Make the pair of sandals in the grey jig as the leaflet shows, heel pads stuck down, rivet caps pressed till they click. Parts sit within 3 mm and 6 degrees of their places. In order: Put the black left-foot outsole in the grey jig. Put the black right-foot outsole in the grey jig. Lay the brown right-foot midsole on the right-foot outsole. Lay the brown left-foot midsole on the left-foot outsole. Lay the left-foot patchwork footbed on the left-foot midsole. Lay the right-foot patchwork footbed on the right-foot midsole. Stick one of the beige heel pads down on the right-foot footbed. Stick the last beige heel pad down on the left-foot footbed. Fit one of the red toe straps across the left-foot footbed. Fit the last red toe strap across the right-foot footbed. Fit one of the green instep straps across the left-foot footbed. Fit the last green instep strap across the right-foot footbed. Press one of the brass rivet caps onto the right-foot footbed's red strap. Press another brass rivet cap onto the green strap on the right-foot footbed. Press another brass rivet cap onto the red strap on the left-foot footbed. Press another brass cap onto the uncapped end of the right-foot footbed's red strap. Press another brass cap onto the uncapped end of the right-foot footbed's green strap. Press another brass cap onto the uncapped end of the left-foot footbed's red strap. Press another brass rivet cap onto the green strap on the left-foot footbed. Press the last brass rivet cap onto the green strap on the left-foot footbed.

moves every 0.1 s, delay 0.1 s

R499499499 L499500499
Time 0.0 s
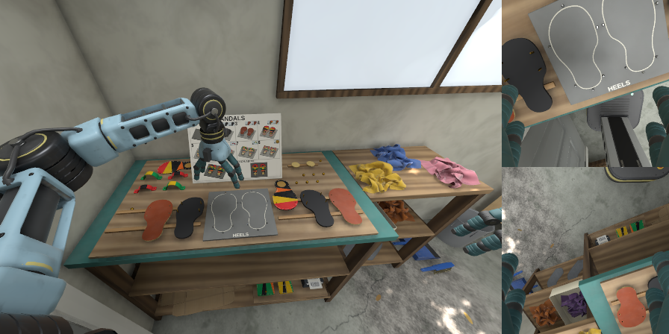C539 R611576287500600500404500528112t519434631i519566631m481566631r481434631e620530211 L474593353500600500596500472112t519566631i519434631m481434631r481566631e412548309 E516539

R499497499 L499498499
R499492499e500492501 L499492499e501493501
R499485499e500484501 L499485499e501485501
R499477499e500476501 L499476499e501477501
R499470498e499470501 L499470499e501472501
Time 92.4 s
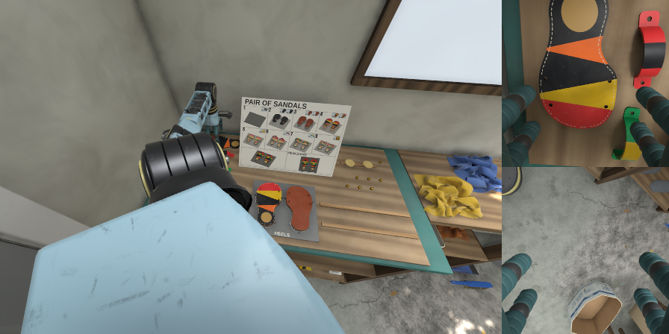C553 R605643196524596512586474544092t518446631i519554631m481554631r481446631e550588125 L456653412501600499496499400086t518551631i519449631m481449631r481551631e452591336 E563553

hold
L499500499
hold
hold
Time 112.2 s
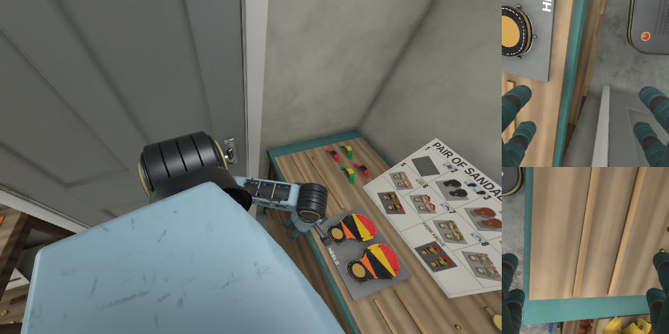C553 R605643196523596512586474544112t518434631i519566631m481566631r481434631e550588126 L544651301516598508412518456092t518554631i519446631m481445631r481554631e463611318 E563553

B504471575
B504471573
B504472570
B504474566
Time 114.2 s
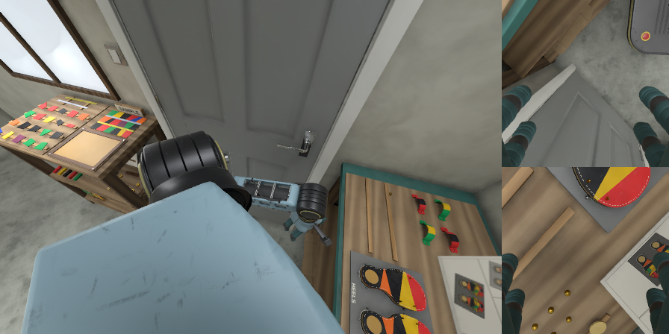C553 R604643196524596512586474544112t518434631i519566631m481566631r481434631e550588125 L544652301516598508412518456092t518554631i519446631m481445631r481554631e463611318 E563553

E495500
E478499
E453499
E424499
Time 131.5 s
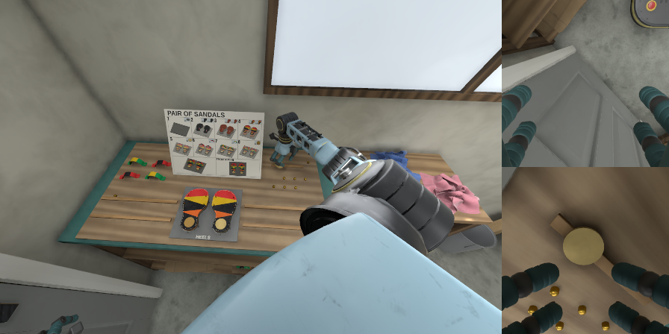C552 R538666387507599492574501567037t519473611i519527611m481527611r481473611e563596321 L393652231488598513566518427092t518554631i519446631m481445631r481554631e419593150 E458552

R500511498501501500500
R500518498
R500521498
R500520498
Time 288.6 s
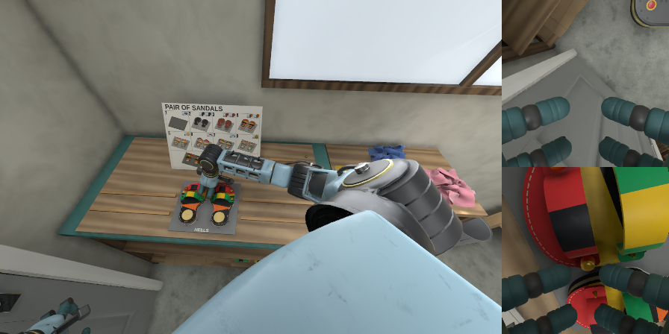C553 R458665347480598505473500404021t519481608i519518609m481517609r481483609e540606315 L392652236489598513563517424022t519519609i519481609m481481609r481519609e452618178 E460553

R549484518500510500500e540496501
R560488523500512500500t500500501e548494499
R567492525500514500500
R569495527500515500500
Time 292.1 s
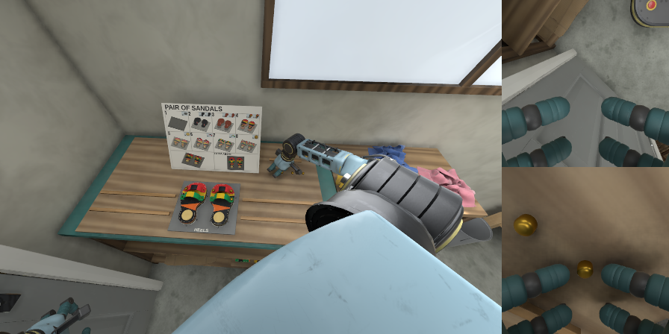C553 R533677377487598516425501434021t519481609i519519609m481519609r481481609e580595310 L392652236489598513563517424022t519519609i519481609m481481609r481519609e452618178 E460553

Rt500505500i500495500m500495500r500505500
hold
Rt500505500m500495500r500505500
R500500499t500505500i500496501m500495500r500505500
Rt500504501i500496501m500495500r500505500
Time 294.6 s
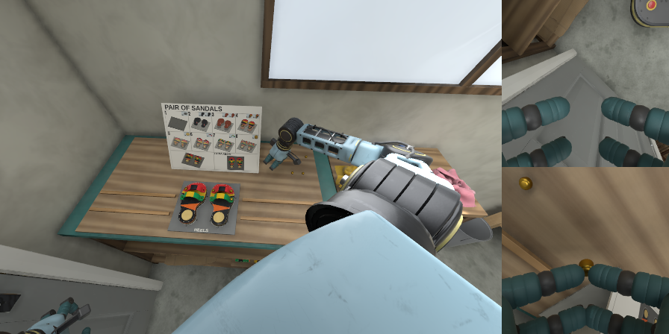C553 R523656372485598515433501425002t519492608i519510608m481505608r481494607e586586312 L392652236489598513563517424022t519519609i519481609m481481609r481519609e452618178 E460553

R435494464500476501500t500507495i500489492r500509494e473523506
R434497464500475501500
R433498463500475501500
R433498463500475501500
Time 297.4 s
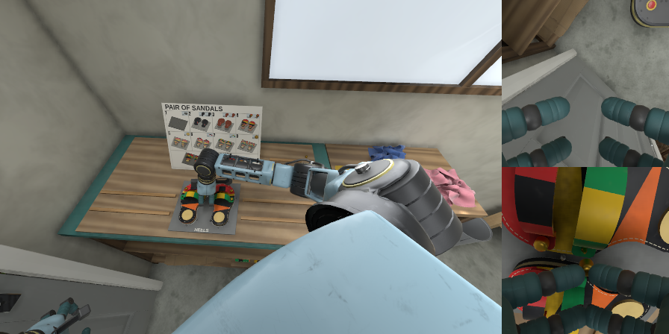C553 R454664334479598497516500401002t519492608i519510609m481505608r481495608e539605316 L392652236489598513563517424022t519519609i519481609m481481609r481519609e452618178 E460553

R502510500
R501509500
R501508500
R501507500
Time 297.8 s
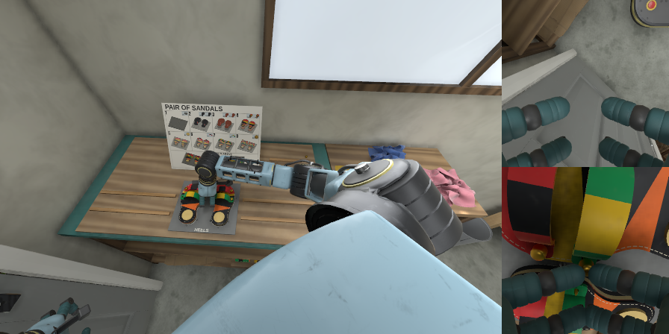C553 R454668334479598497516500401002t519492608i519510609m481505608r481495608e539606315 L392652236489598513563517424022t519519609i519481609m481481609r481519609e452618178 E460553

hold
hold
hold
hold
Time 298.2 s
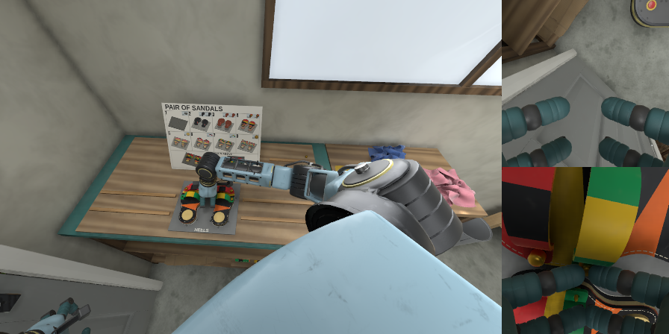C553 R454669334479598497516500401002t519492609i519510609m481505608r481495608e539606315 L392652236489598513563517424022t519519609i519481609m481481609r481519609e452618178 E460553

Rt500506496i500488488
hold
Rt500507495i500486487m500489491r500511491
R501501499t500512490i500481480m500484484r500516484
R501504499t500514488i500480479m500482482r500518482
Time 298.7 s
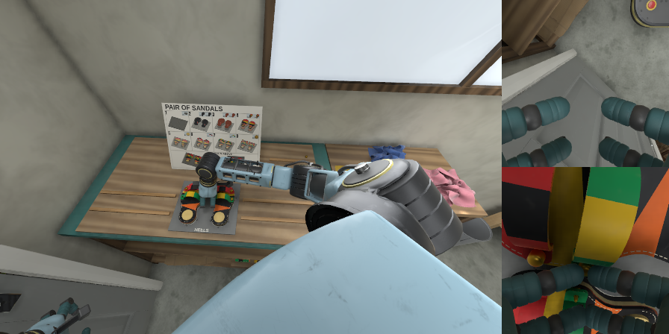C553 R454669334479598497516500401002t519491610i519509608m481505608r481495607e539606315 L392652236489598513563517424022t519519609i519481609m481481609r481519609e452618178 E460553

R501506499t500515487m500482481r500518482
R501508499e497504495
R501510500i500480480
R501511499
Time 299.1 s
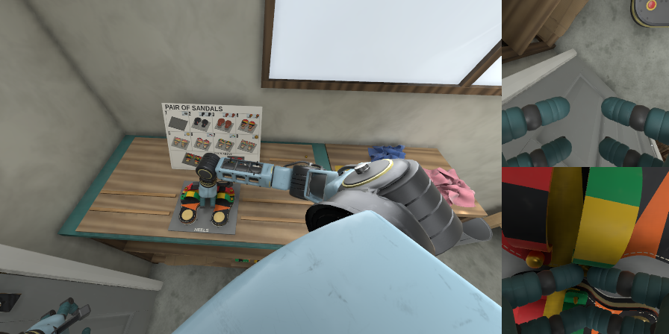C553 R454670335479598497516501401002t519491610i519509607m481505607r481496607e538606315 L392652236489598513563517424022t519519609i519481609m481481609r481519609e452618178 E460553

Rt500515485i500480482
hold
R502507500
R502502500
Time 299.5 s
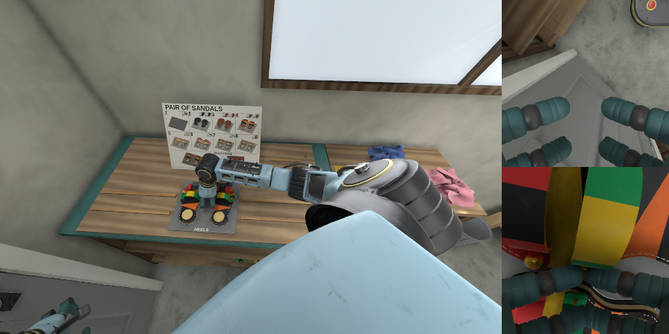C553 R454670335480598498516501401002t519491608i519509607m481505607r481496607e538607315 L392652236489598513563518424022t519519609i519481609m481481609r481519609e452618179 E460553

R502499500t500515488
R502497500
R502496500
R501495499
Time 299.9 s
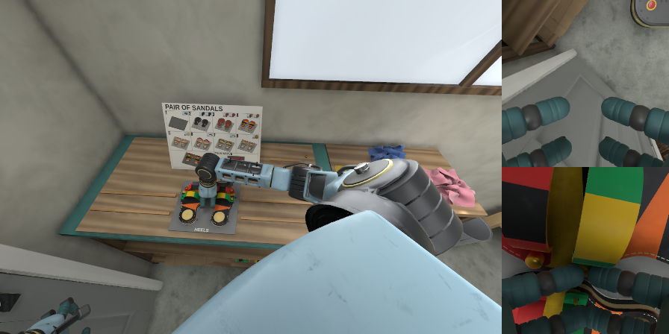C553 R455669335480598497516500401002t519492609i519510608m481505607r481496607e539606314 L392652236489598513563517424022t519519609i519481609m481481609r481519609e452618178 E460553

hold
hold
hold
hold
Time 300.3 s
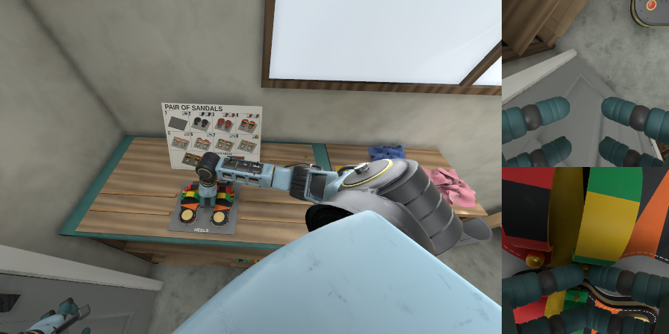C553 R454669334479598497516500401002t519492609i519510609m481505607r481496607e539606314 L392652236489598513563517424022t519519609i519481609m481481609r481519609e452618178 E460553

R501502499i500479479
R501504499
R501504499
hold
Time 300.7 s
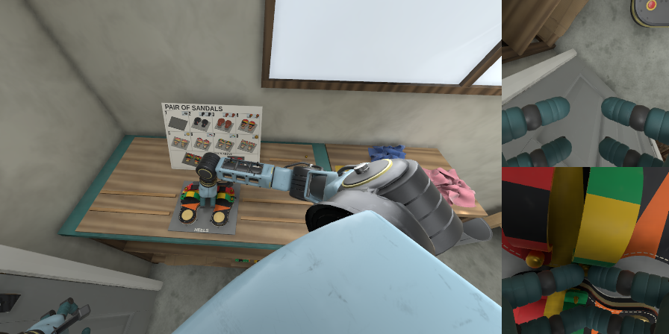C553 R455669334479598497516500401002t519492609i519510609m481505607r481496607e539607314 L392652236489598513563517424022t519519609i519481609m481481609r481519609e452618178 E460553

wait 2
R501500499t500508494i500488491m500490492r500510492
Rt500500501i500499500m500501500r500501500
R501499499t500498500i500502500m500502500r500498500
Rt500495500i500505500m500504500r500496500
R501495499t500489500i500511500m500511500r500488500
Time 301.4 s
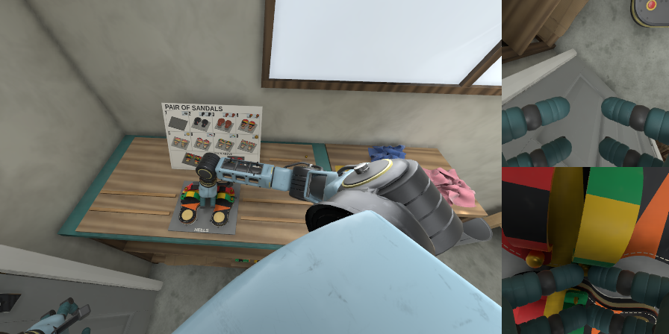C553 R455669334479598497516500401003t519491609i519510609m481507608r481494608e539607314 L392652236489598513563517424022t519519609i519481609m481481609r481519609e452618178 E460553

R501490500
R503481501500502500500t500494500r500491501
R507474502500504500500t500499500i500501501
R519470507500512500500i500499500m500502500
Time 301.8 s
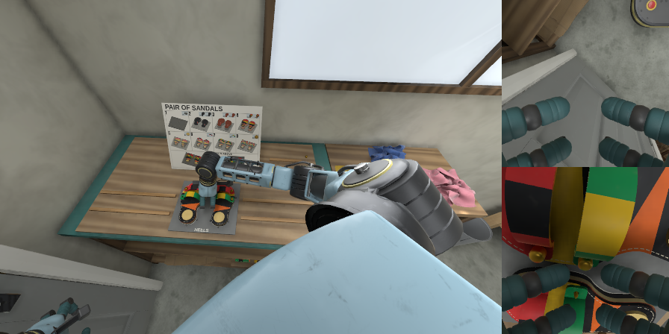C553 R455666334479598497515500401023t519481609i519520609m481517609r481483609e540606315 L392652236489598513563517424022t519519609i519481609m481481609r481519609e452618178 E460553

R534470513500520500500i500499500
R549478520500529500500
R558486524500535500500r500499500
R563493526500538499500
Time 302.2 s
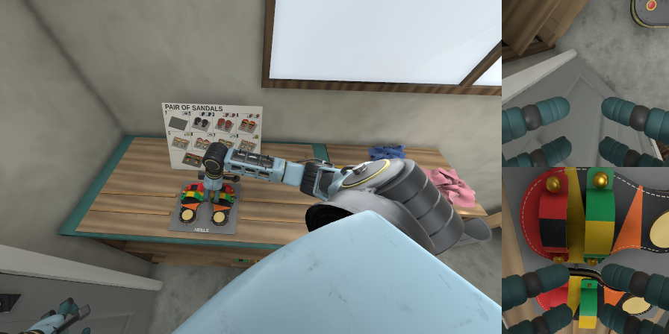C553 R465657339478598502493500400022t519481609i519519609m481519609r481482609e553604315 L392652236489598513563517424022t519519609i519481609m481481609r481519609e452618178 E460553

R565497527500539499500
R566498527500540499500e547490488
R566499527500540499500
R566499527500540499500
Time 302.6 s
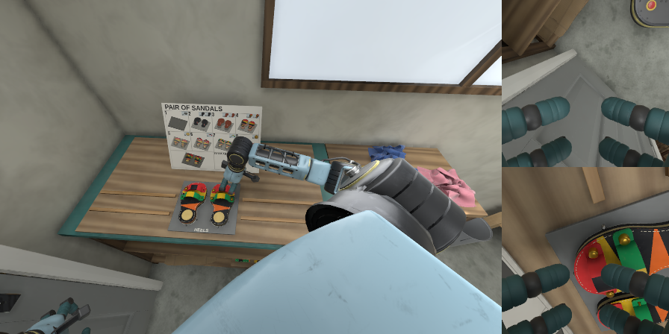C553 R485656348481598510452500412021t519481609i519519609m481519609r481481609e568601312 L392652236489598513563517424022t519519609i519481609m481481609r481519609e452618178 E460553

R566499527500540499500
R566499527501540499500
R566499527501540499500
R565499527501540499500e527487486
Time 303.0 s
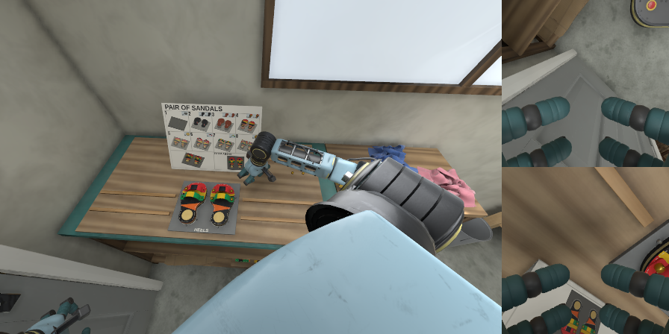C553 R506656357488598517419500441021t519481609i519519609m481519609r481481609e580596308 L392652236489598513563517424022t519519609i519481609m481481609r481519609e452618178 E460553

R565499527500540499500e522491485
R565499528500540499500
R566500527500540499500
R566502527501540499500
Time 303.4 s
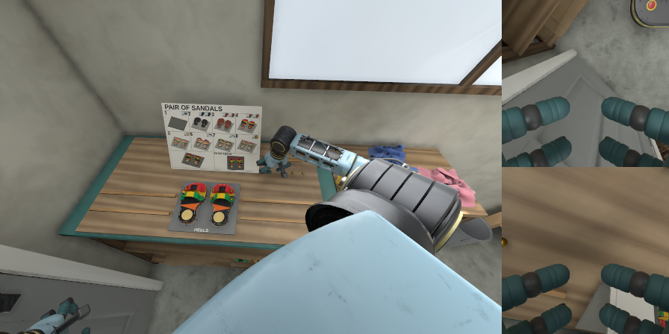C553 R527656366496598520402500481021t519481609i519519609m481519609r481481609e587593304 L392652236489598513563517424022t519519609i519481609m481481609r481519609e452618178 E460553

R564506526501539499500
R555516522501533499500
R542525516500526499500
R526527509500517499500
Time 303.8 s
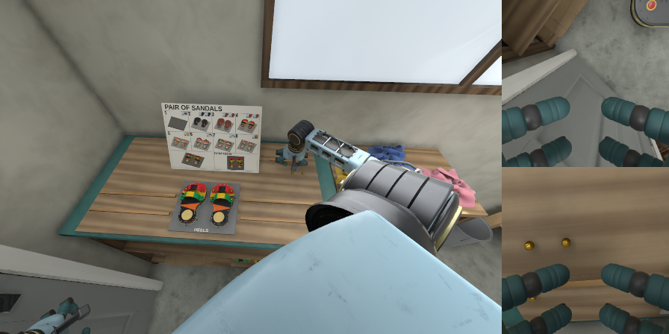C553 R546659374504598521402500521021t519481609i519519609m481519609r481481609e588594301 L392652236489598513563517424022t519519609i519481609m481481609r481519609e452618178 E460553

R514523504
R505515501
R502508499
R501503499501500500500
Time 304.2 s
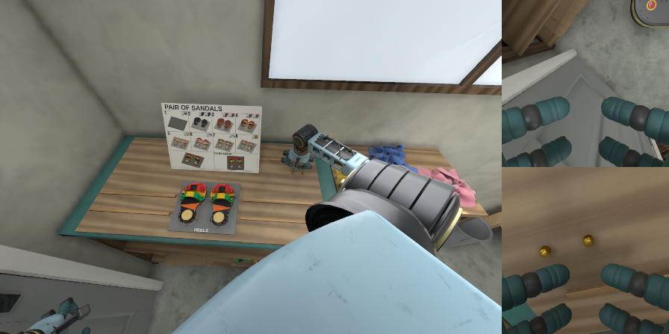C553 R551666376507598519405501532021t519481609i519519609m481519609r481481609e586596301 L392652236489598513563517424022t519519609i519481609m481481609r481519609e452618178 E460553

hold
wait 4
R499499498
hold
hold
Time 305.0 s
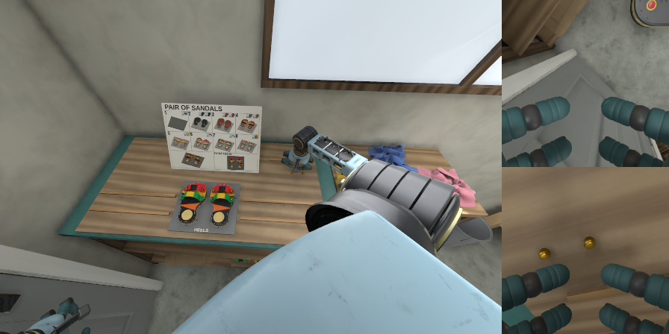C553 R551666376507598520405500532021t519481609i519519609m481519609r481481609e586596301 L392652236489598513563517424022t519519609i519481609m481481609r481519609e452618178 E460553

hold
R498504500
R497510501
R497518501
R498523501499500501500
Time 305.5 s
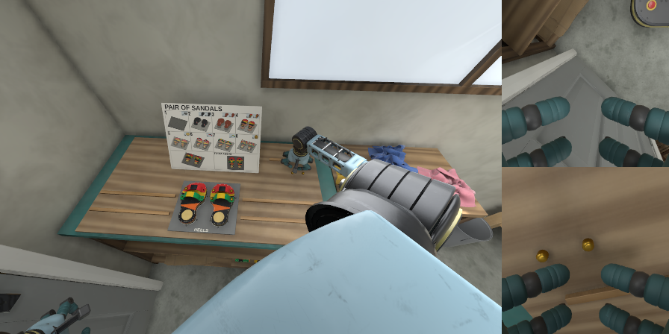C553 R550668376507598520405500532021t519481609i519519609m481519609r481481609e585596301 L392652236489598513563517424022t519519609i519481609m481481609r481519609e452618178 E460553

R498522500
R499518500500500500500
R500513499
R500509499
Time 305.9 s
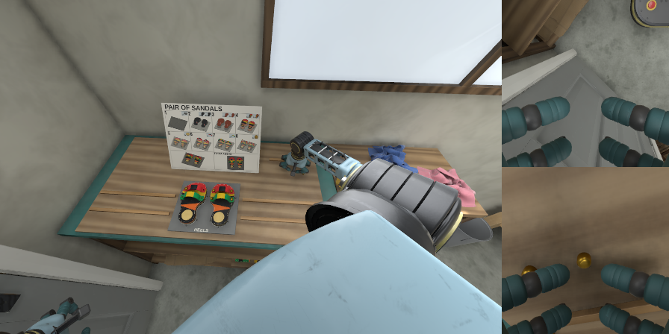C553 R550675377507598519405500532021t519481609i519519609m481519609r481481609e581599302 L392652236489598513563517424022t519519609i519481609m481481609r481519609e452618178 E460553

hold
R500502499
hold
hold
R500500499t500505500i500495500m500495500r500505500
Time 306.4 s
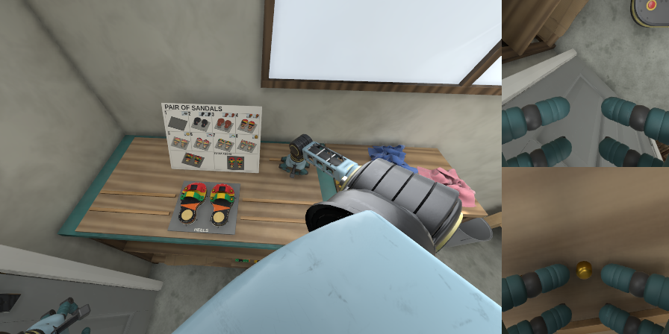C553 R550677377507598519405500532021t519481609i519519609m481519609r481481609e581600302 L392652236489598513563517424022t519519609i519481609m481481609r481519609e452618178 E460553

hold
Rt500505500i500495500r500505500
Rt500505500i500495500m500495500r500505500
Rt500505500i500495500r500505500
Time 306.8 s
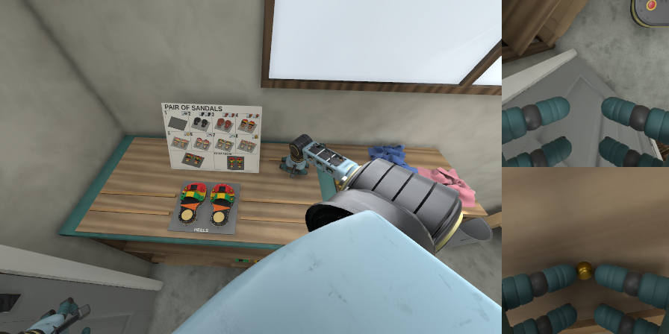C553 R550677377507598519405500532011t519487609i519514609m481514609r481486609e581600302 L392652236489598513563517424022t519519609i519481609m481481609r481519609e452618178 E460553

Rt500505500i500495500m500496500r500505500
Rt500499500i500501500m500495500r500505500
Rr500505501
Rm500495500r500505500
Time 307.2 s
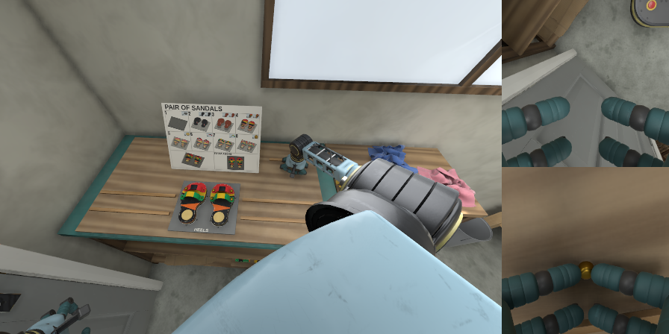C553 R550677377507598519405500532007t519489609i519512609m481509609r481492609e581600302 L392652236489598513563517424022t519519609i519481609m481481609r481519609e452618178 E460553

Rt500501500i500499500m500499500r500500499
Rt500503499i500495498m500497498r500503497
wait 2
R500498499t500503498
R500497499
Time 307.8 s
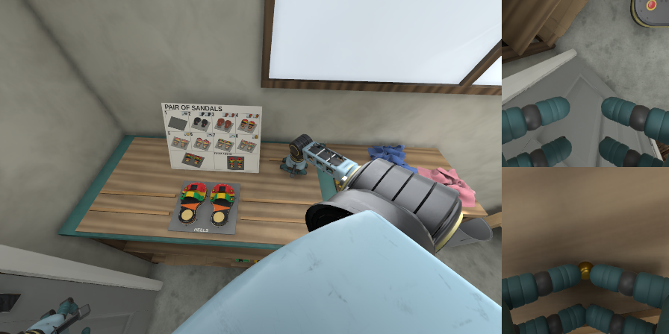C553 R550677377507598519405500532005t519490609i519511608m481507608r481494608e581600302 L392652236489598513563517424022t519519609i519481609m481481609r481519609e452618178 E460553

R500495499
R500493499t500502500m500497498r500503498
R500490499i500498499
R499487498t500502500i500497499m500496498r500504498
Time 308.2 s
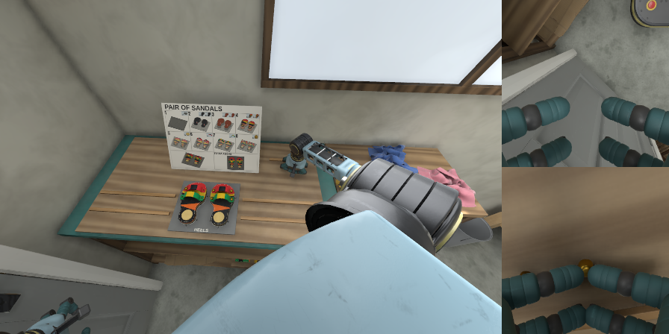C553 R550675377507598520405500532002t519491608i519510608m481506608r481494608e582599302 L392652236489598513563517424022t519519609i519481609m481481609r481519609e452618178 E460553

R498483498500501500500t500502499i500496498m500495497r500505497
R496480497500502500500t500503498i500495498r500506497
R491476496500503500500i500496498r500505497
R484473494500505500500
